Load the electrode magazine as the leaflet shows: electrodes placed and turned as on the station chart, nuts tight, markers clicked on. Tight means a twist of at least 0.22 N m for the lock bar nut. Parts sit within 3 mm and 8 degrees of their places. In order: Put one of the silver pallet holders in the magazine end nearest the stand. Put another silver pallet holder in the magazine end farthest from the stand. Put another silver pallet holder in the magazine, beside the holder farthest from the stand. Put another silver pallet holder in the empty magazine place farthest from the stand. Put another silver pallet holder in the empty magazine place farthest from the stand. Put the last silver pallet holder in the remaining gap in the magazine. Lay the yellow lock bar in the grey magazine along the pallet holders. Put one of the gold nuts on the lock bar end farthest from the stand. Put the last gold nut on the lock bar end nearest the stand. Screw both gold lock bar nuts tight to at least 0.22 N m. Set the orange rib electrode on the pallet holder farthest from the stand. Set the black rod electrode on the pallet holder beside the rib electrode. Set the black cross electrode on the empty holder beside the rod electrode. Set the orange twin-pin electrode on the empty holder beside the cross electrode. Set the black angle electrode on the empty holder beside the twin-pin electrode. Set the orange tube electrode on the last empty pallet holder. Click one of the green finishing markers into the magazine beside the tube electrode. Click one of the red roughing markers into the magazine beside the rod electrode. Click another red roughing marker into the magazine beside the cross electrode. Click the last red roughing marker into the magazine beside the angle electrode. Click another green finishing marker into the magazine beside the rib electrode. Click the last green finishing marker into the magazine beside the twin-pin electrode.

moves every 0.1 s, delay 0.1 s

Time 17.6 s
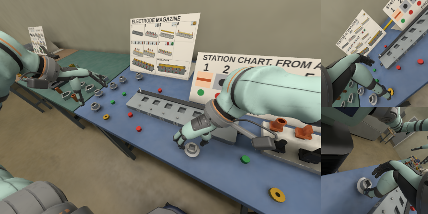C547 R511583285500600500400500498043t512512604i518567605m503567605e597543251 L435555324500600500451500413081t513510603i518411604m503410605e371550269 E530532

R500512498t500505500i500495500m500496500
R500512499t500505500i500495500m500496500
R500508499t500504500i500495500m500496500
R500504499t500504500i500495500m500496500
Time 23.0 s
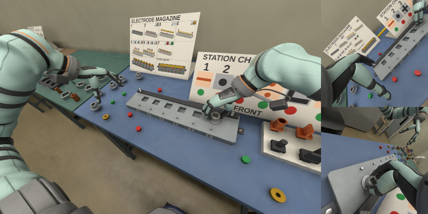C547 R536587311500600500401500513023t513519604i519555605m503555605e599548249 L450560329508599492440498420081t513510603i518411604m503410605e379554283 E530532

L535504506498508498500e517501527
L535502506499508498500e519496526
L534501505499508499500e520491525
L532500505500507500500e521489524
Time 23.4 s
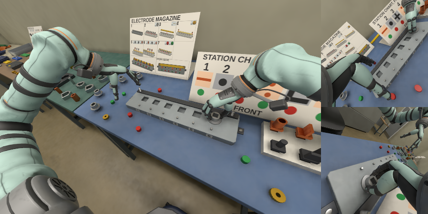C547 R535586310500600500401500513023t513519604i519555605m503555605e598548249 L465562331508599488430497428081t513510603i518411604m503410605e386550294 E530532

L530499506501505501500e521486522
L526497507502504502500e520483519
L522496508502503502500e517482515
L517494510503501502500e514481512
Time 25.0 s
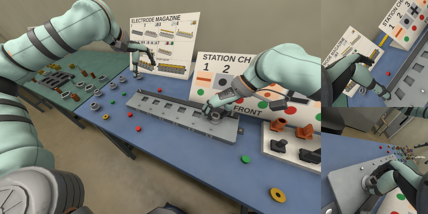C547 R535586310500600500401500513023t513519604i518555605m503555605e598548249 L477554352499600499436499424081t513510603i518411604m503410605e397523299 E530532

L497496502e501498500
L499498500501499500500
L500498499
hold
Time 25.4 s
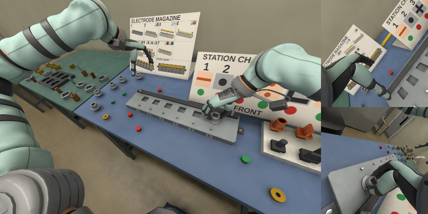C547 R535586310500600500401500512023t512519604i517555605m503555605e598547249 L475553353500600500437500422081t513510603i518411604m503410605e397522299 E530532

hold
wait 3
L501497497
hold
hold
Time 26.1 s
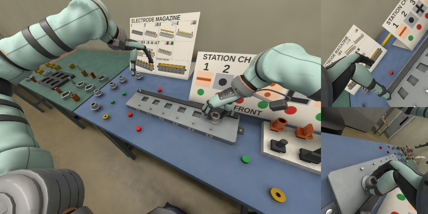C547 R535586310500600500401500512023t512519604i517555605m503555605e598547249 L475552353500600500437500422081t513510603i518411604m503410605e396522299 E530532

R501498499i500485495m501494498 L499498500m500501500
Rt501511498i500493498m500497499 L490502505500499500500t500494501i500506501m500506500
R501497499t500499500i499500500m499500500 L479506510500498500500t500489501i500511501m500512500
Ri499501500m500501500 L466511517500497500500t500488501i500512501m500512500
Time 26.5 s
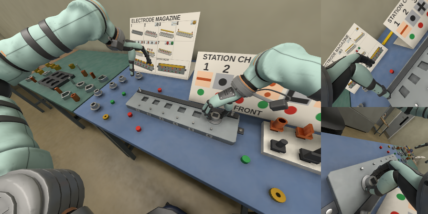C547 R535586310500600500401500512025t512518604i517557605m503556605e598547249 L470554355500600500438500421075t513505604i518418606m503417605e394522297 E530532

R500497499t500498500i500501500m500501500 L457515523500496500500t500488500i500511500m500512500
R500497499t500498500i500501500m500502500 L453516525500496500500t500489500i500511500m500512500
R501495498t500497500i500502500m500503500 L452517525500496501500t500496500i500502500m500502500
R502487497500502500500t500494500i500508500m500509500 L451518525501496501500t501485499i500509499m500505499
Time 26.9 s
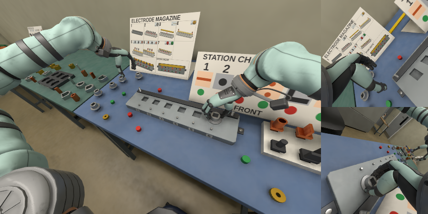C547 R535585310500600500401500513030t512516604i517559605m503559606e599547249 L450562366500600499443500418049t513492605i518430606m504430605e389524291 E530532

R507478496500504500500t500496500 L452519525501496500500t500497500i500503500m500503500
R522473490500512500500i501505500e517481482 L453519525500496500500t500491499i500507499m500505499
R538473484500522500500e530478467 L453520524500495501500t499503500i500499500m500501500
R548477479500528500500t501500500e533480458 L457520522501496501500
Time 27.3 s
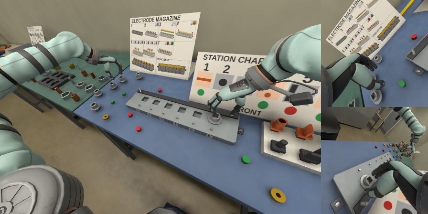C547 R542576308500600501404500526041t512512604i517566605m503566606e603542245 L432571377501600499447500415037t513484604i518436605m504433605e389525290 E530532

R553483478499530501500e531484452 L463520520501497501500
R554485478499531501500 L473518515501497501500t500502500
R554488477499531500500 L483516508
R554489477500531500500 L492508503501499500500
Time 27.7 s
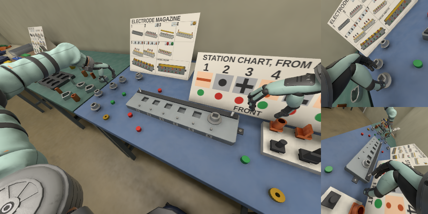C547 R565569299500600500426500567041t513512604i518566605m503566606e617533223 L417580385500600499451499413042t512488604i518433605m504433605e390527294 E530532

R554490477500531500500
R554491477499531500500
R554492477499531500500
R554493478499531499500
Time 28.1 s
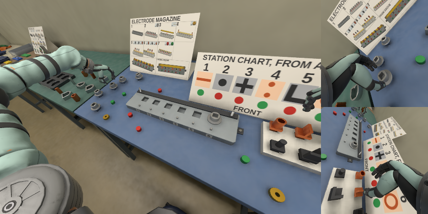C547 R592565288499600500471499596041t513512604i518566605m503566606e622527196 L415581386500600500451500413043t512488604i518433605m504433605e390528295 E530532

R554494478499531499500
R552494479500530499500
R547495480500527499500
R536496484500521499500
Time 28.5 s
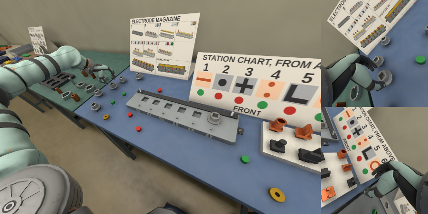C547 R614563279500600500516500599041t513512604i518566605m503566606e621525182 L416581386500600500451500413043t512488604i518433605m504433605e390528295 E530532

R525497490500515500500
R513498495
R503499498499502499500
hold
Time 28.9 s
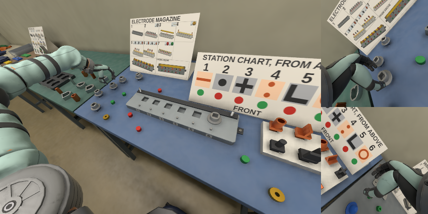C547 R621563276500600500529500596041t513512604i518566605m503566606e621525180 L416581386500600500451500413043t512488604i518433605m504433605e390528295 E530532

hold
L501505498
L502511498t500497500i500503500m500502500
L502512499t500495500i500505500m500504500
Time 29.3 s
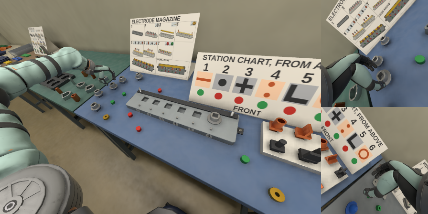C547 R621563276500600500529500596041t513512604i518566605m503566606e621525180 L416584386500600500452500413042t512488604i518434605m504433605e391528295 E530532

R500498499 L501511499t500495500i500505500m500504500
L500508499t500496500i500505500m500504500
L499504499t500496500i500505500m500504500
Lt500496500i500505500m500504500
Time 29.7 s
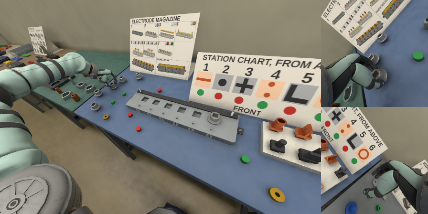C547 R621563276500600500529500596041t513512604i518566605m503566606e621525180 L416588386500600500452500413032t513483604i518440605m504438605e391529296 E530532

L500499498t500496500i500502500m500504500
Lt500496500i500499500m500504500
Li500503499m500501500
Lt501488497i500510498m500503499
R500499499 Lt502483495i499513497m500505498
hold
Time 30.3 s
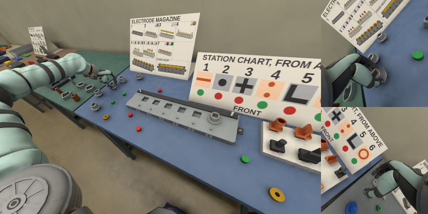C547 R621563276500600500529500596041t513512604i518566605m503566606e621525180 L416589386500600500452500413024t513479604i518443605m503442605e391529296 E530532

Lt501483495i499513496m500507498
hold
Lt502482495i500514496
hold
L499498500t502481494
Li499514496
L500498499t502480494
Lt501483495i499512497m501506498
hold
L503494496
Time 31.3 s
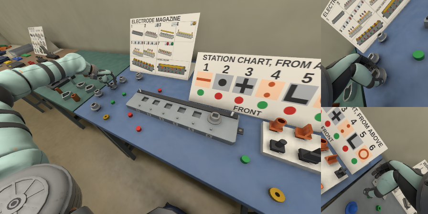C547 R621563276500600500529500596041t513512604i518566605m503566606e621525180 L416589386500600500452500413024t513479604i518443605m503442605e391529296 E530532

L508486492500501499500
L517478485501502497500t502482494
L530473475503503495500t502480494i499514496m500507498
L539473468503504494500t502477493i499515495m500508498
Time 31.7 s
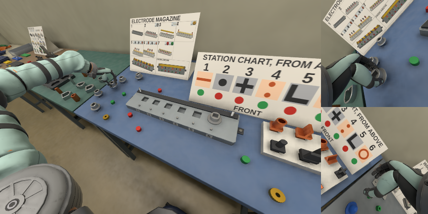C547 R621563276500600500529500596041t513512604i518566605m503566606e621525180 L422583381503600501450503413024t513479604i518443605m504442605e388526290 E530532

L543476466502505494500t502476492i498516495
L544481465502506493500m500508497
L544484464502506493500e494500489
L545488464502505493500
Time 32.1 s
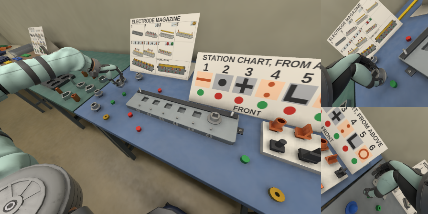C547 R621563276500600500529500596041t513512604i518566605m503566606e621525180 L440574367512599505444511418023t512479604i517443606m503442605e384524283 E530532

L546491464502505492500
L543499465502505493500
L538509468502505493500
L529516475501504495500
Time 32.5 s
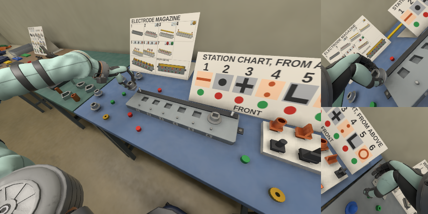C547 R621563276500600500529500596041t513512604i518566605m503566606e621525180 L458572354521597508441519422023t512479604i517444605m503442605e383523281 E530532

L517519486500503497500
L507515494
L501506497
hold
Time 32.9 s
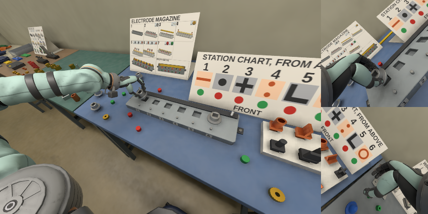C547 R621563276500600500529500596041t513512604i518566605m503566606e621525180 L466581347526596507439522424023t512479604i517444605m503442605e384524283 E530532

hold
hold
L501499499
L502500499500499499500
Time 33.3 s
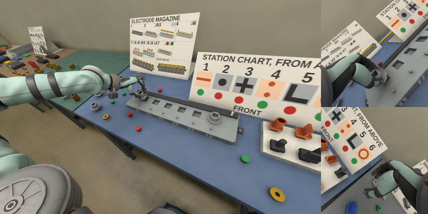C547 R621563276500600500529500596041t513512604i518566605m503566606e621525180 L466581347526596507439522424023t512479604i517444605m503442605e384524283 E530532

L500500498
L498500498
L497499498500500501500
L497499498
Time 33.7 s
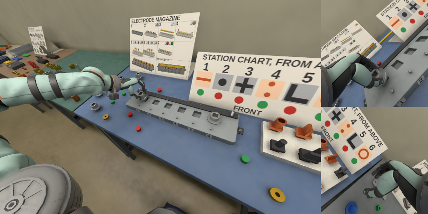C547 R621563276500600500529500596041t513512604i518566605m503566606e621525180 L466582347527596507439523424023t512479604i517443606m503442605e384524283 E530532

L498500498500500502500
L500501499499500504500
L501502500498500506500
L502503500497500508500
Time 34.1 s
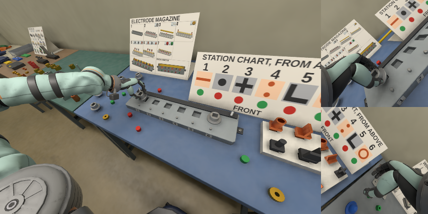C547 R621563276500600500529500596041t513512604i518566605m503566606e620525180 L466582347523597507438520424023t512478604i517443606m503441605e384524285 E530532

L503504500497500509500
L503505501497499510500t502478492i500518494m501510497
L503506501497499510500
L502507501498500509500
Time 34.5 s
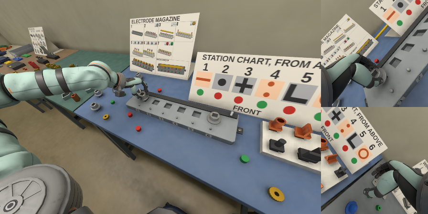C547 R621563277500600500529500596041t513512604i518566605m503566606e620525181 L468583348509600503437508423023t513477604i518443606m503441605e388525291 E530532

L502505500498500507500
L501500498499500504500
hold
L500498498500500501500
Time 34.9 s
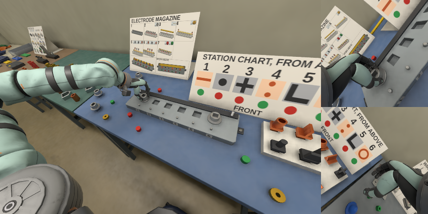C547 R621563276500600500529500596041t513512604i518566605m503566606e620525180 L468586348501600500436501423023t512478604i519444606m503442605e390526293 E530532

hold
hold
L499496499t502481494i498514495m501508497
Lt501492498i499506498m501503499
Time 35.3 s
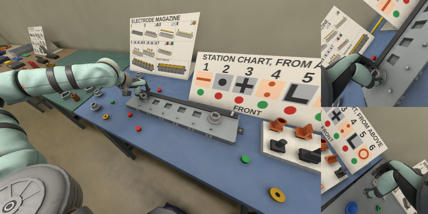C547 R621563276500600500529500596041t513512604i518566605m503566606e620525180 L468586348500600500436500423023t512478604i519444606m503441605e390526293 E530532

Lt500501500i501500500m500499500
L500497498i501499500
Lt500501500i500499500m500498500
L499495499t500502500i500498500m500498500
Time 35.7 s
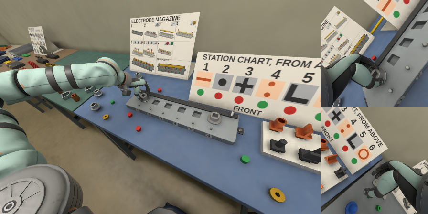C547 R621563276500600500529500596041t513512604i518566605m503566606e620525180 L468585348500600500436500423027t512480604i519442606m503439605e390526294 E530532

L494487499500501500500t500505500i500495500m500496500
L486479499500502500500t500503500i499496500m500498500
L469476498500505500500t500507500i499492499m500494500
L454477498500507500500i499494500m500496500
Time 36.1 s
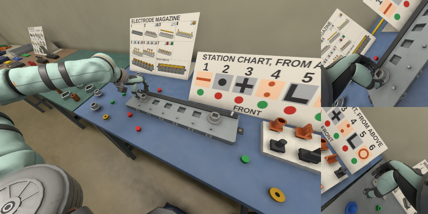C547 R621563276500600500529500596041t513512604i518566605m503566606e620525180 L464579348500600500434500424034t512483604i519437606m503436605e386524287 E530532

L446482498500508500500i499497500m501498500e482498466
L444488498500508500500e484503468
L442492498499509500500t501501500
L441496498499509500500
